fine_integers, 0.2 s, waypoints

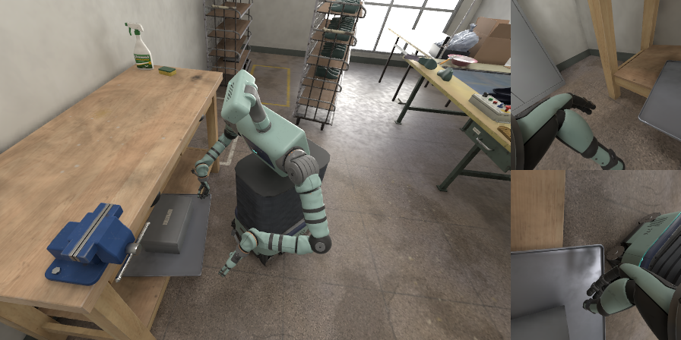R 357 -332 319, 72 23 -65, -69 26 -67, 7, tips 13 29 105, 18 48 106, 4 50 105. L 496 182 415, 11 -44 -89, -88 -47 12, 81, tips 13 11 103, 18 -90 104, 4 -90 105. Camera 770 634 1490, -50 -55 -67, -78 62 7
35682,-33171,31915,-14906,17666,-4011,692,1282,2948,10516,1806,4800,10582,376,5002,10550,49634,18225,41540,23898,-13907,4659,8060,1323,1050,10315,1799,-8980,10371,357,-8959,10522

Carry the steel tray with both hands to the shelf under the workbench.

34748,-27559,31442,-13513,17777,-3369,0,1282,3648,10516,1806,4200,10582,376,4502,10550,49621,18207,41555,23898,-13909,4661,8060,1257,1038,10354,1840,-8988,10393,363,-8976,10520
